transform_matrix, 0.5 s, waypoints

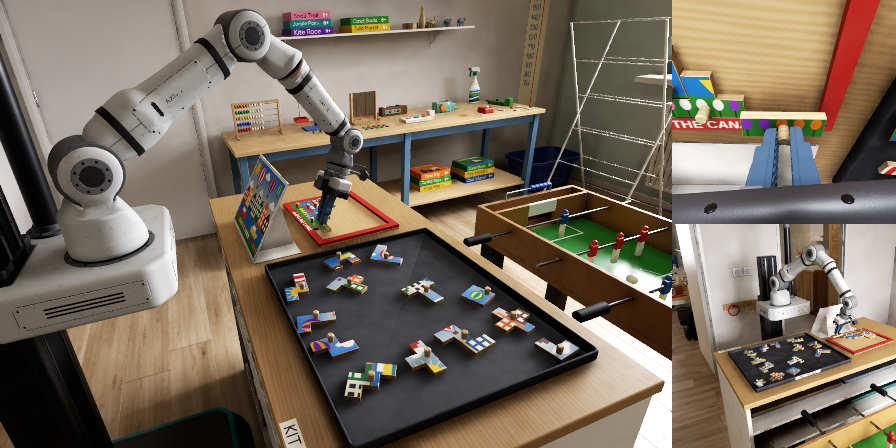R 554 148 61, -40 -7 -91, 19 -98 0, 10. Base. Camera 235 -860 536, 30 85 -42, 93 -36 -5
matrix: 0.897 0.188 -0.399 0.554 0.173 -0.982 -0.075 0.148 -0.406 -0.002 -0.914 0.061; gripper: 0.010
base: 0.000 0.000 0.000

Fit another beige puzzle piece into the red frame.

matrix: 0.897 0.189 -0.399 0.554 0.173 -0.982 -0.075 0.148 -0.406 -0.002 -0.914 0.048; gripper: 0.000
